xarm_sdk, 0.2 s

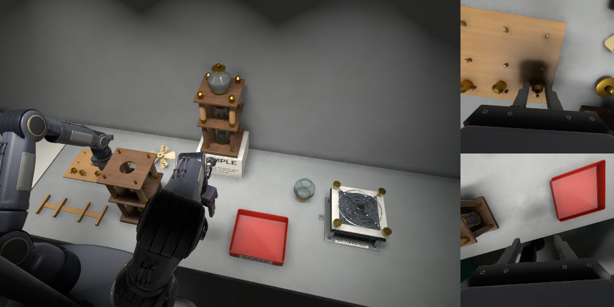R 328 -259 1051, 0 0 -100, -21 -98 0, 70. L 540 222 827, 0 0 -100, 4 -100 0, 33. Base. Camera -116 -468 1887, 63 15 -77, 21 -98 -2
right.set_servo_cartesian([327.8, -259.1, 1051.1, 180.0, -0.1, -12.1])
right.set_gripper_position(540)
left.set_servo_cartesian([539.9, 221.9, 827.0, -179.9, 0.2, 2.4])
left.set_gripper_position(253)
base.move(0.0, 0.0, 0.0)

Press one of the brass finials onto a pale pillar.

right.set_servo_cartesian([327.6, -259.3, 1051.1, 180.0, -0.1, -12.1])
left.set_servo_cartesian([539.9, 222.3, 826.7, -179.9, 0.1, 2.4])
left.set_gripper_position(0)
